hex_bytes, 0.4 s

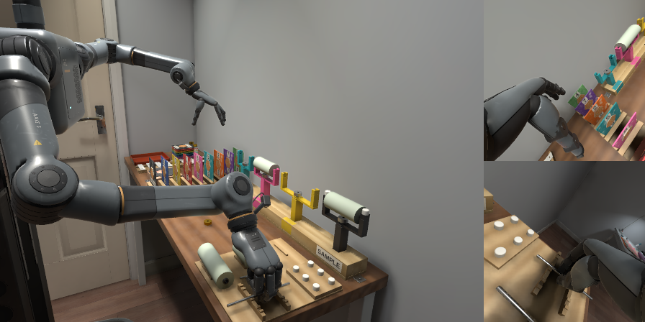R 53 454 551, 0 100 0, 53 0 -85, 1, tips 16 38 124, 24 56 124, 6 55 125, -13 40 65. L -135 224 1285, 0 100 0, -99 0 -16, 96, tips 17 13 122, 29 -106 123, 6 -107 125, -18 -107 121. Base. Camera 476, 0 29 96, 100 -2 0

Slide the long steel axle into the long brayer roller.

7F68067A8800800800FFF8008008007F47EF7FA8007F37FF7FF8017D4800800800800800800000800800800800800800800800800800800800800800800
